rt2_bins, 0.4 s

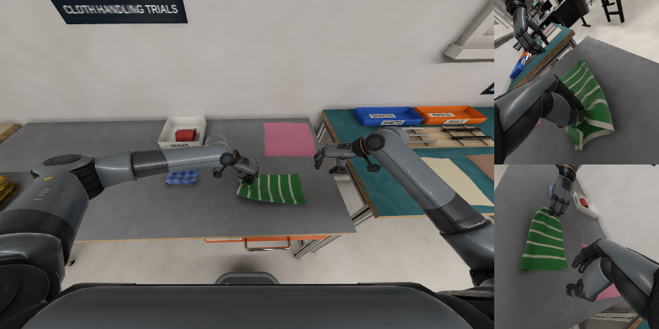R 513 -309 941, 0 0 -100, 57 82 0, 34, tips 17 21 123, 26 72 125, 6 72 124, -15 72 121. L 501 -6 865, 1 0 -100, 0 100 0, 0, tips 16 -37 124, 24 -52 125, 6 -51 125, -13 -47 121. Base. Head 0 52. Camera 126 -1 1460, 62 0 -79, 0 -100 0

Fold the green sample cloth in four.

0 128 128 128 128 128 128 164 128 128 128 128 128 128 128 128 128 128 128 128 128 160 142 128 128 128 255 128 128 128 128 128 128 128 128 128 128 128 128 128 128 128 128 128
